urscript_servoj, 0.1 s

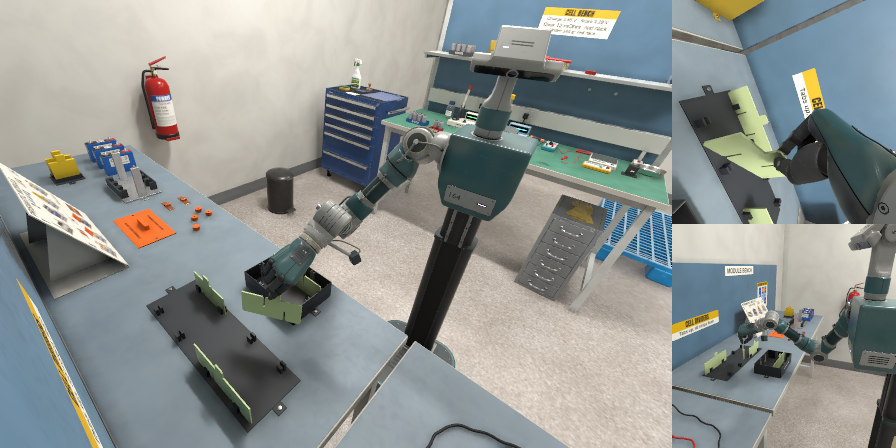R joints 25 27 -14 112 6 -77 -6, 615 -248 177, 34 -43 -84, 93 30 22, 0, tips 14 40 124, 17 51 125, 7 44 63, -10 41 57, -22 41 52. Torso joints 766. Base. Camera 962 123 720, -70 -44 -56, -58 81 8
servoj([0.4402, 0.4747, -0.2393, 1.9501, 0.1084, -1.3448, -0.1034])
rq_move(255)
set_thumb([0.014, 0.040, 0.124])
set_index([0.017, 0.051, 0.125])
set_middle([0.007, 0.044, 0.063])
set_ring([-0.010, 0.041, 0.057])
set_little([-0.022, 0.041, 0.052])
set_torso([0.766])
set_base([0.000, 0.000, 0.0000])

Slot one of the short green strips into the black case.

servoj([0.3517, 0.5909, -0.1593, 2.0359, 0.3414, -1.2636, -0.2156])
set_thumb([0.019, 0.067, 0.111])
set_index([0.022, 0.022, 0.110])
set_little([-0.021, 0.042, 0.051])
